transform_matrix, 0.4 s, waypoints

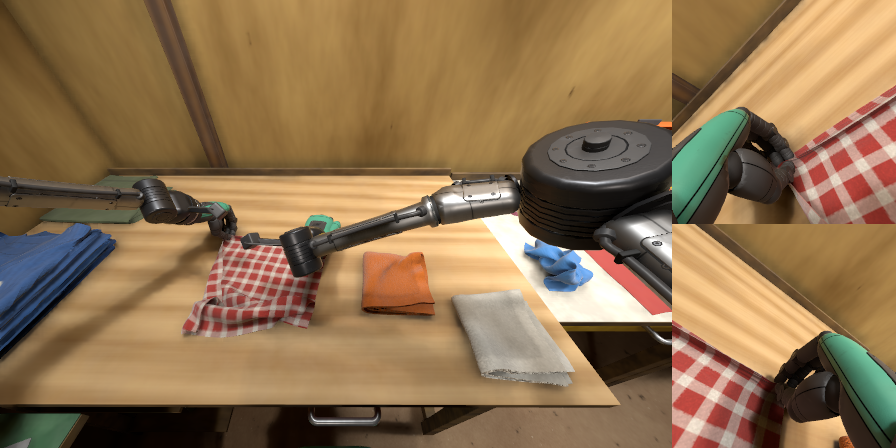R 555 45 845, 30 -5 -95, 94 -15 30, 0, tips 15 48 120, 19 58 125, 3 55 124, -12 52 122, -27 54 109. L 599 293 833, 3 -1 -100, -99 15 -3, 0, tips 16 -44 120, 20 -58 123, 4 -59 123, -13 -59 122, -27 -61 109. Base. Head 0 32. Camera 164 0 1260, 75 0 -66, 0 -100 0
right matrix: 0.153 0.942 0.297 0.555 0.988 -0.145 -0.048 0.045 -0.002 0.301 -0.954 0.845; gripper: 0.000; thumb: 0.015 0.048 0.120; index: 0.019 0.058 0.125; middle: 0.003 0.055 0.124; ring: -0.012 0.052 0.122; little: -0.027 0.054 0.109
left matrix: -0.155 -0.987 0.029 0.599 -0.988 0.155 -0.005 0.293 0.001 -0.029 -1.000 0.833; gripper: 0.000; thumb: 0.016 -0.044 0.120; index: 0.020 -0.058 0.123; middle: 0.004 -0.059 0.123; ring: -0.013 -0.059 0.122; little: -0.027 -0.061 0.109
base: 0.000 0.000 0.000
head: 0.001 0.551

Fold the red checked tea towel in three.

right matrix: 0.153 0.942 0.297 0.556 0.988 -0.145 -0.048 0.045 -0.002 0.301 -0.954 0.844; thumb: 0.019 0.069 0.109; index: 0.020 0.039 0.117; middle: 0.004 0.049 0.121; ring: -0.012 0.053 0.122
left matrix: -0.155 -0.988 0.023 0.594 -0.988 0.155 -0.003 0.295 0.000 -0.024 -1.000 0.830; thumb: 0.019 -0.062 0.112; index: 0.020 -0.043 0.119; middle: 0.004 -0.053 0.122; ring: -0.013 -0.055 0.122; little: -0.027 -0.058 0.109
head: 0.000 0.553
